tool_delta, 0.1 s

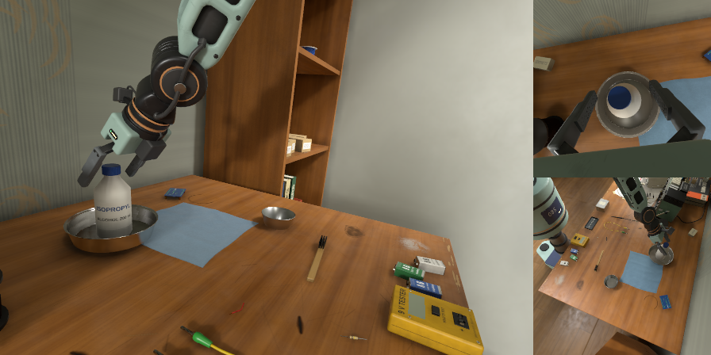R -261 145 486, -58 77 26, 41 0 91, 80. Camera 1020, 2 25 97, 100 -10 0

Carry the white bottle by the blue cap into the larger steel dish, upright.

R500500500500500500500
